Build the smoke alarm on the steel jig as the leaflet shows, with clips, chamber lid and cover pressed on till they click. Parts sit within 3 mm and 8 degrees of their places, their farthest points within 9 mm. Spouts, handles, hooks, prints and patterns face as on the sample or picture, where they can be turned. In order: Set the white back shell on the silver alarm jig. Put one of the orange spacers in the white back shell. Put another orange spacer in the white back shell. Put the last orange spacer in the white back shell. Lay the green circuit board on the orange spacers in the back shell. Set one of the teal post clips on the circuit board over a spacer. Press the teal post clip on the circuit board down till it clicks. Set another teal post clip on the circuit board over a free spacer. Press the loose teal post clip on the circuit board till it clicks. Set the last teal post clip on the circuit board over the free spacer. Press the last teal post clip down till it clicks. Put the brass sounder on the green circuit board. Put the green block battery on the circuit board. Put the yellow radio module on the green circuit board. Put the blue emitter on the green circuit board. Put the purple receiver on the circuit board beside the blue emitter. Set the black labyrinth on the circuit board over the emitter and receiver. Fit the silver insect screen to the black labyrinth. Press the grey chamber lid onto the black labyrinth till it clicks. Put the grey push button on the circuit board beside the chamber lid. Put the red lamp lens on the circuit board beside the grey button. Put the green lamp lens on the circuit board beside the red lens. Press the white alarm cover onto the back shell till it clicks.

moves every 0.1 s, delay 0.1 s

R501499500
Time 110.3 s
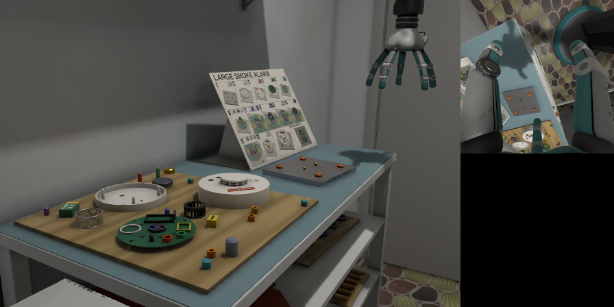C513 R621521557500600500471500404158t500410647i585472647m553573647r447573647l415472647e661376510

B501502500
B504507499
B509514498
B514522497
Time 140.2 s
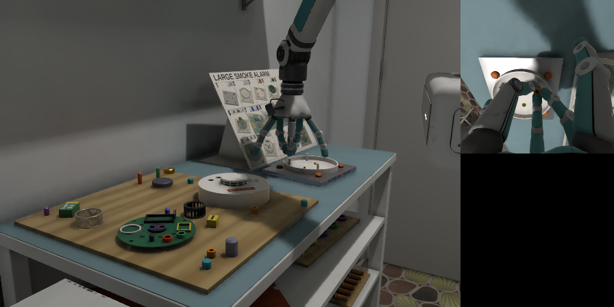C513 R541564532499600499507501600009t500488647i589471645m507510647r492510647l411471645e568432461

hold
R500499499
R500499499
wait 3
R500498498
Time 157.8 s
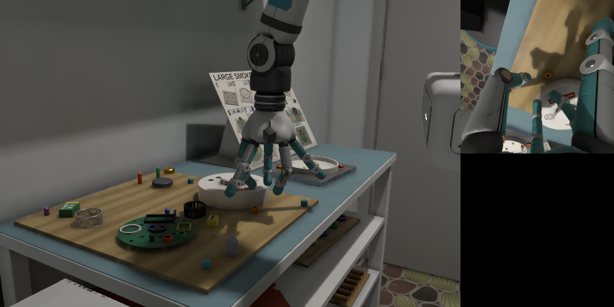C513 R518564453500600500450500587046t500469647i610464632m518526647r482525647l391465633e554409425

R493511487500506501500i503499497
R498508495
hold
hold
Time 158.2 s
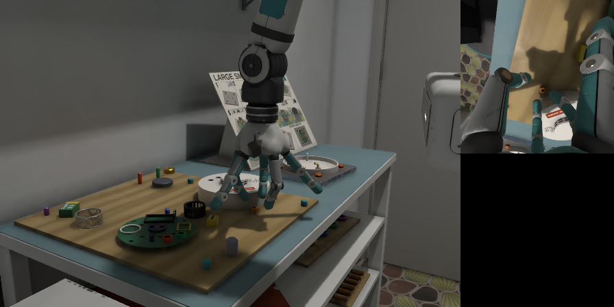C513 R515568448500600500457500590046t500469647i611464631m518526647r482525647l391465633e548412424

hold
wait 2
R501500501
hold
hold
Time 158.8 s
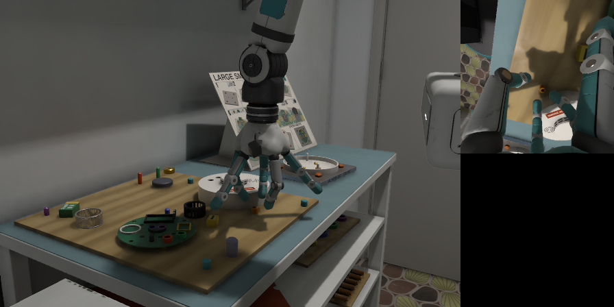C513 R515568448500600500457500590046t500469647i611464631m518526647r482525647l391465633e548412424

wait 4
R502503501
R502507501
R501510500
R500510500
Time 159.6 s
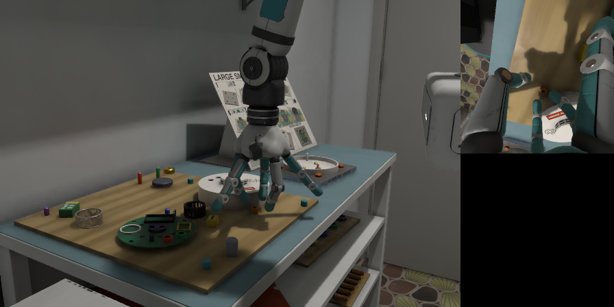C513 R516570448500600500457500590046t500469647i611464631m518526647r482525647l391465633e548413425

R501509500
R501507500
R501504500
hold
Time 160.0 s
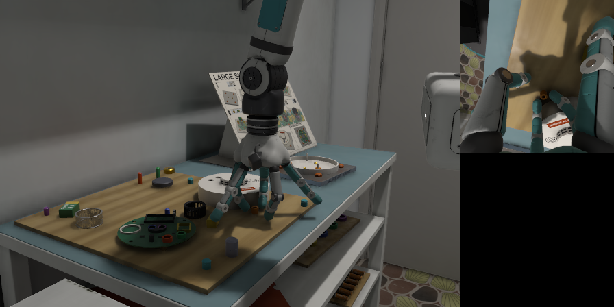C513 R516574448500600500457500590046t500469647i611464631m518526647r482525647l391465633e545416427

hold
Rt500502500i502499498m499498500r501499500
Rt500505500m497496500r503496500
R501499500t500505500m497496500
Rt500505500m497496500r503496500
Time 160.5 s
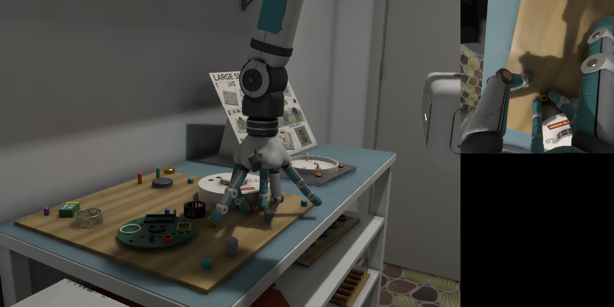C513 R516574448500600500457500590041t500472647i612464630m517524647r483523647l391465633e545416427

Rt500505500m497496500r503496500
Rt500503499i500500499m499498499r501498499l497499497
Rt500503499i499501501m499498499r502498499l499499499
Rt500501500i501500499m499498500r501498500l496499497
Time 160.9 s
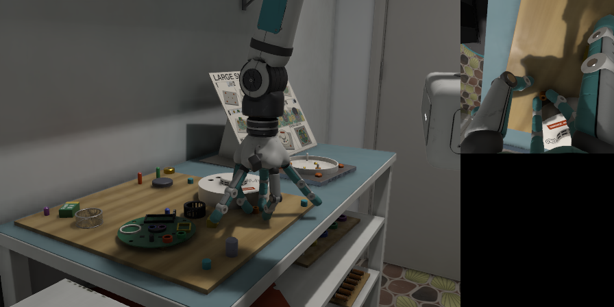C513 R516574448500600500457500590032t500477646i611464631m514520646r486519646l391465633e545416427

Rt500502500i501500499m499498500r501499500l497499497
Ri501499499l499500499
Ri500499500m499499499r501499499l502500502
Rt500499500i504499496m499500500r501500500l499499499
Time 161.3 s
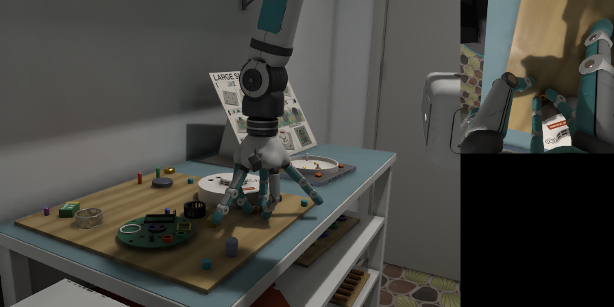C513 R516574448500600500457500590029t500479646i609464633m514518646r486518646l389464631e545416427

Ri503499497l498499498
Rr501500501
Ri503499497
Rm498499500
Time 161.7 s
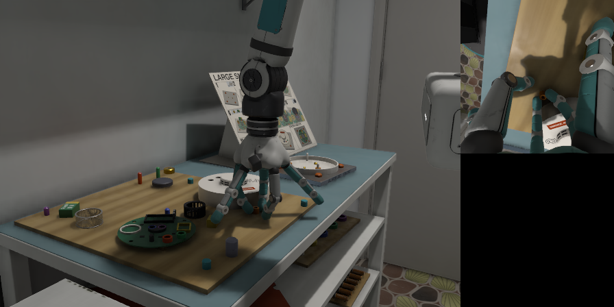C513 R516574448500600500457500590029t500478646i610464632m514518647r486518647l388463629e545416427

R501499500r502499500
R502495500i503499497
R504492499
R512492495
